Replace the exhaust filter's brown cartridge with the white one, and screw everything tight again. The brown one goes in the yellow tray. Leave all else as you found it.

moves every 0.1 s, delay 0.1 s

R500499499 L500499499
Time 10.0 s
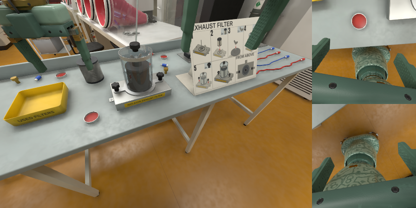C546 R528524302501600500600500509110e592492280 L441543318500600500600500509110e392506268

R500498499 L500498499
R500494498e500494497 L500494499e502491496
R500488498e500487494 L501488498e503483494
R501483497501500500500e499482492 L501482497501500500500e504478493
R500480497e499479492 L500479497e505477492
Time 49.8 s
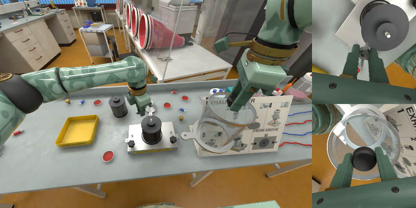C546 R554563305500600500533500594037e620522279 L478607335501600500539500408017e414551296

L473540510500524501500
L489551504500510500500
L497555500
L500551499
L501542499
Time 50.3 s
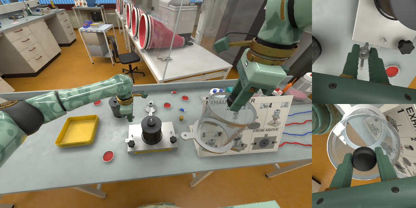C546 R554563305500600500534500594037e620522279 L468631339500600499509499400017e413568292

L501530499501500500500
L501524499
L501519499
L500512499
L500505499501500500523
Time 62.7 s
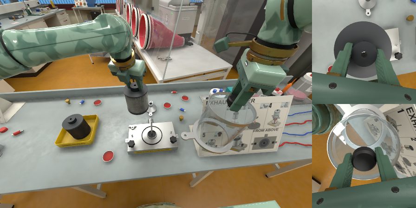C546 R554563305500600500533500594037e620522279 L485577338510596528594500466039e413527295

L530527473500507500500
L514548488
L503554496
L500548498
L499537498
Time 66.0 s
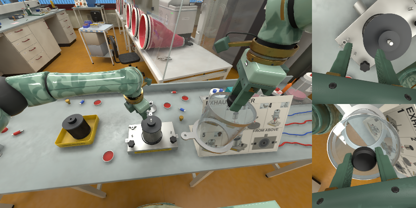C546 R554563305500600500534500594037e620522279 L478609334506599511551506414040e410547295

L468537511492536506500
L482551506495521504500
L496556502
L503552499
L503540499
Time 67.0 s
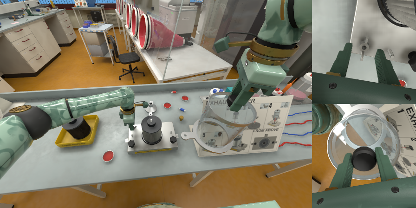C546 R554563305500600500533500594037e620522279 L468640338500600500509499400040e415567293

L499510499
L499511499
L499510499
L500508499
L501504500501500500469
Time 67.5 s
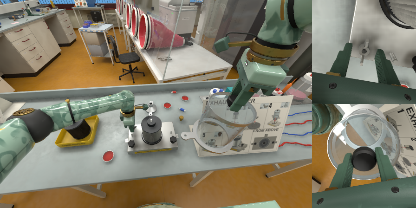C546 R554563305500600500534500594037e620522279 L467646338500600500509500400040e415570292

hold
L499499499500500500500
L499499499
L500497500
L500486500
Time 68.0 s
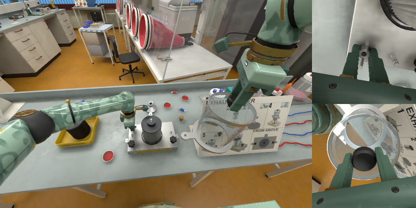C546 R554563305500600500534500594037e620522279 L468646338500600500509500400017e415570292

L500472499
L500458499
L500449499
L501445500
L503444499499498500500
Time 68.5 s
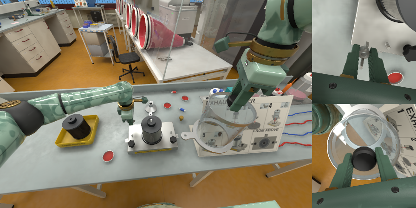C546 R554563305500600500533500594037e620522279 L468626338500600501509501400017e411558294

L514450494499488500500
L528459489500477500500
L541475484500467500500
L549490482500461500500
L546498483500463500500
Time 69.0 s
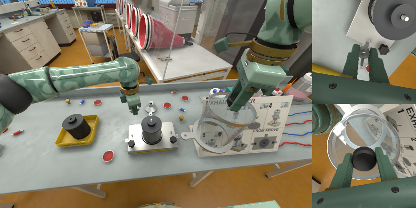C546 R554563305500600500534500594037e620522279 L481606333500600501547501412017e420543299

L538501485500469499500
L522507491500481499500
L508512496500492499500
L501512499
L500510499
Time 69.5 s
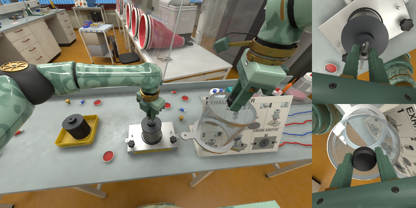C546 R554563305500600500533500594037e620522279 L495610328500600500577500436017e429543300

L500505499500500500500
hold
hold
hold
L500502499
L500505499
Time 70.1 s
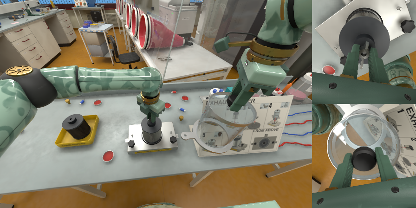C546 R554563305500600500534500594037e620522279 L495612328500600500577500436017e429544300

L500505499
L499503500500504500500
L500502500500523500500
L500502500500544500500
L500502500500554500500
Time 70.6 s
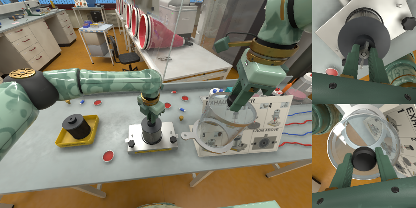C546 R554563305500600500533500594037e620522279 L495614328500600500559500420017e429547300

L500502500500555500500
L500502500500555500500
L500502500500552500500
L500500500500533500500
L500498500500512500500
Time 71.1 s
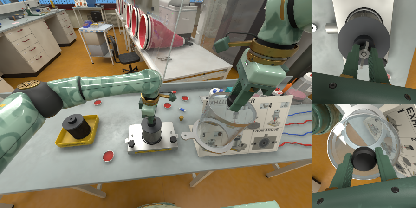C546 R554563305500600500534500594037e620522279 L495614328500600500468500405017e428554299

hold
hold
L500498500500500500515
hold
hold
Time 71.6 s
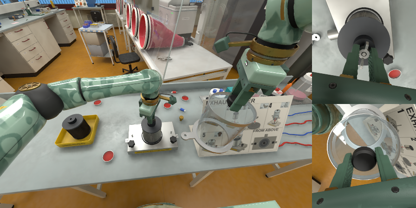C546 R554563305500600500534500594037e620522279 L495613328500600500463500407032e428553299

hold
L499497499
L499488499
L499480497
L495485488
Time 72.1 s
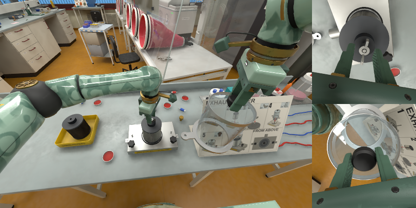C546 R554563305500600500533500594037e620522279 L495609328500600500463501407032e428550299

L492495479500500500468
L494506484
L496512495
L492510508499495500500
L487504519500489500500
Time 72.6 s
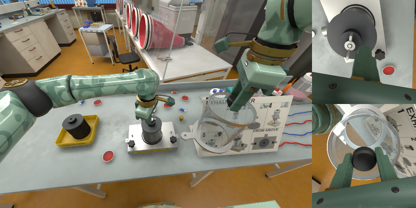C546 R554563305500600500534500594037e620522279 L491611324500600500466500406000e423551299

L494500525500486500500
L506500524500486500500
L519500518501486500500
L527500507501486500500
L525499492501486500500
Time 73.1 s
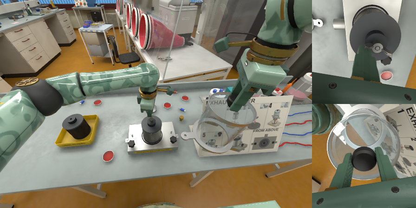C546 R554563305500600500534500594037e620522279 L496611334500600500492500400000e432550300

L519499479501486500500
L505499472501487499500
L493499472500487499500
L480499482499486500500
L473500494499486500500
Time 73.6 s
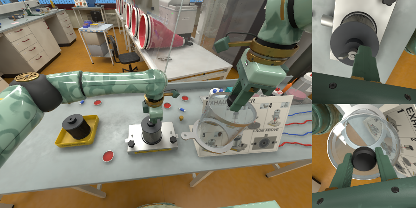C546 R554563305500600500533500594037e620522279 L497611323500600501518501402000e428547300

L474500508499486500500
L481500520500486500500
L495500526500487501500
L508500526500487501500
L521500516500486500500
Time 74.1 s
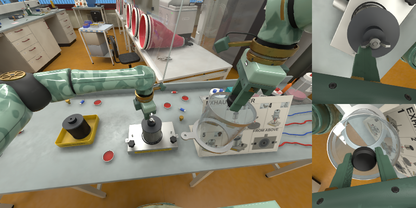C546 R554563305500600500534500594037e620522279 L491612332500600500542500409000e427546300

L527499503501486500500
L524499488501486500500
L516499477501486500500
L502499472501487499500
L489499474500487499500
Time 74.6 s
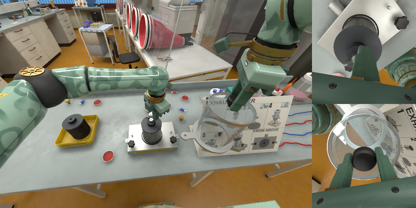C546 R554563305500600500534500594037e620522279 L500612326499600501565501424000e433543300

L478500485499486499500
L472500497499486500500
L476500512499487500500
L484500523500486501500
L498500526500486501500
